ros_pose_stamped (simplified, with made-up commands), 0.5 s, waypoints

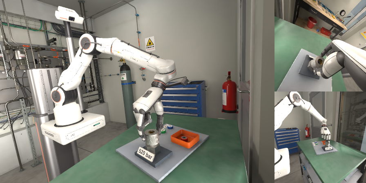R 627 62 105, 2 0 -100, -37 -93 0, 32, tips 22 30 177, 22 102 178, 9 64 89, -14 61 79, -31 60 72. Base. Camera 915 -379 364, -60 79 -14, 80 59 -10
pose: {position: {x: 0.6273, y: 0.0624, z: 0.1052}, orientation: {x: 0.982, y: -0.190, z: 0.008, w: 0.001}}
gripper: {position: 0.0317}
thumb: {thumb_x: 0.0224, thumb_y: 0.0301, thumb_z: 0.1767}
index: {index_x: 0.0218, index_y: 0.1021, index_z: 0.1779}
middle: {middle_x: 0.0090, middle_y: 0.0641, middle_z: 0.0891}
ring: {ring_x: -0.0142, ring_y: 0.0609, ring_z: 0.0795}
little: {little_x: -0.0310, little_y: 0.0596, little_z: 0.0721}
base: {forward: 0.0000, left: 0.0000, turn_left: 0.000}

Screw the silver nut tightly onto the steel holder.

pose: {position: {x: 0.6266, y: 0.0625, z: 0.1062}, orientation: {x: 0.747, y: -0.665, z: 0.002, w: -0.002}}
gripper: {position: 0.0170}
thumb: {thumb_x: 0.0249, thumb_y: 0.0532, thumb_z: 0.1716}
index: {index_x: 0.0241, index_y: 0.0802, index_z: 0.1728}
ring: {ring_x: -0.0145, ring_y: 0.0606, ring_z: 0.0795}
little: {little_x: -0.0303, little_y: 0.0592, little_z: 0.0725}
